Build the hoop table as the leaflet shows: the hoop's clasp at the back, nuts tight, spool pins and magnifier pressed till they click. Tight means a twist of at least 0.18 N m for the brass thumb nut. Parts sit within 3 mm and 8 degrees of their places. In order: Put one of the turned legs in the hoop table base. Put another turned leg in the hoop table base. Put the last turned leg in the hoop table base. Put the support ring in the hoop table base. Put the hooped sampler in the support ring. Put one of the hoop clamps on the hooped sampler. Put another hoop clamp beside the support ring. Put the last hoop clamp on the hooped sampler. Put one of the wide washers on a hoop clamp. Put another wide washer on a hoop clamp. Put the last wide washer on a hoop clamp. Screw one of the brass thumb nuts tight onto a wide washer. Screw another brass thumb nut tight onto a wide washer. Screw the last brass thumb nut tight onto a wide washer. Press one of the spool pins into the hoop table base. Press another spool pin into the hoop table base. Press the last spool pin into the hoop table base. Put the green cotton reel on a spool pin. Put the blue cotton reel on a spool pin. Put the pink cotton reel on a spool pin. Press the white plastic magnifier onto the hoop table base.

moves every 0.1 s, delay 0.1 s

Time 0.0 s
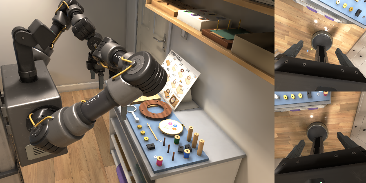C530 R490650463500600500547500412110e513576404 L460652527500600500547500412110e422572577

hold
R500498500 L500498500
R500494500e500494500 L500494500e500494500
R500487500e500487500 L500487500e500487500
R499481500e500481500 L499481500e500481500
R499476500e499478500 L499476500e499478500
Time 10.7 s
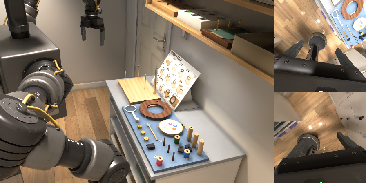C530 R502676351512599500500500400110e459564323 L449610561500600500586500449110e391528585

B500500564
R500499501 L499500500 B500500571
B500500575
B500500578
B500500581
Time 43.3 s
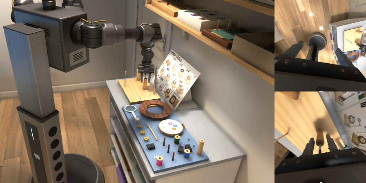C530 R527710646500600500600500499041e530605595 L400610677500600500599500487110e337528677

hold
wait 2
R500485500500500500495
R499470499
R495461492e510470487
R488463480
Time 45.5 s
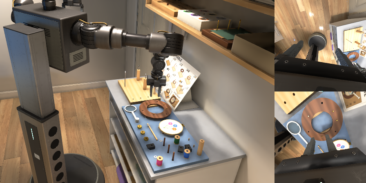C530 R541695572500600501600500502036e548595523 L400610677500600500599500487110e337528677

R529502451
R528502451499499500500
R528502452
R528502452
R529501452500499499500
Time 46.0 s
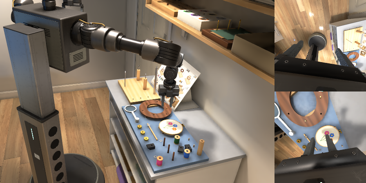C530 R556697547499600500600501504036e540597498 L400610677500600500599500487110e337528676

R529501451
R529502451
R528502452
R528502452500499500500
R528502452
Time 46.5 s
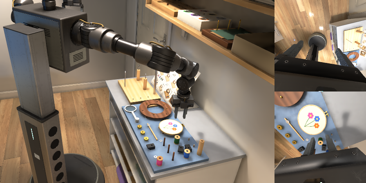C530 R572697521500600500600500505036e533598486 L400610677500600500599500487110e337528676

R528502453
R528502453
R528501453499499499500
R525501459
R521501466
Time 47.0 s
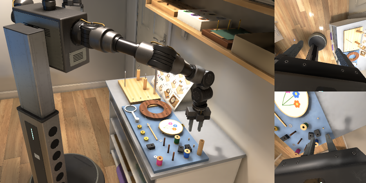C530 R587698497500600501600500507036e534598487 L400610677500600500599500487110e337528676

R516501475
R511500481
R505500490
hold
hold
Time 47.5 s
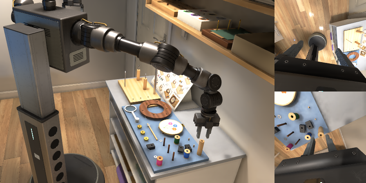C530 R594699486500600500600500507036e538599494 L400610677500600500599500487110e337528676

R500500501
hold
R500500501500499500500
R500500500
hold
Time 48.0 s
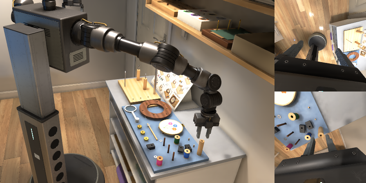C530 R594699487500600500600500508036e538599494 L400610677500600500599500487110e337528676

hold
hold
R501509500500501500500
R502519500
R502524500
R501523500
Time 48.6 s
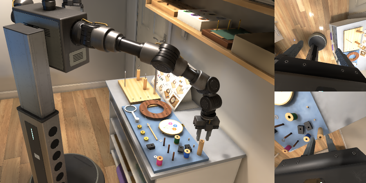C530 R594704487500600500600500507036e539601496 L400610677500600500599500487110e337528676

R500518500
R499513500
R499507500
hold
hold
